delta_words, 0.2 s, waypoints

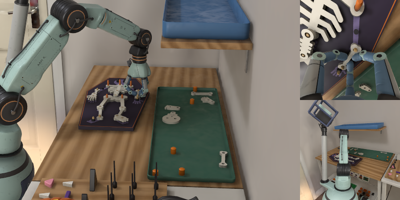R -42 729 1800, -1 100 0, 100 1 -2, 12, tips 0 -15 132, 11 7 132, -12 7 132. Base. Camera 745, 0 38 92, 100 -1 0

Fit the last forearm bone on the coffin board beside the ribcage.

R close 2t500502499i499499499m500499499 B500500500
